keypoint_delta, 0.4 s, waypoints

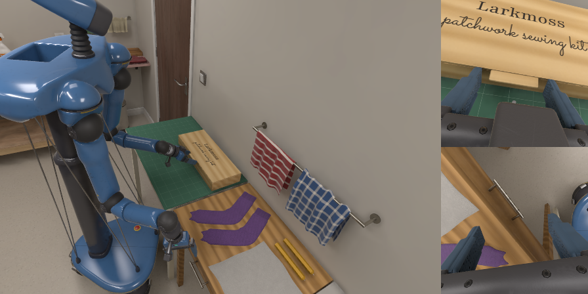R -53 1016 592, 26 97 1, -97 26 -3, 94. L -78 1038 1247, 70 59 40, 50 0 -87, 94. Base. Camera 1108, 6 60 80, 99 -10 0

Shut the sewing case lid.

R500500500 L471465485494511497494510497 B500500500
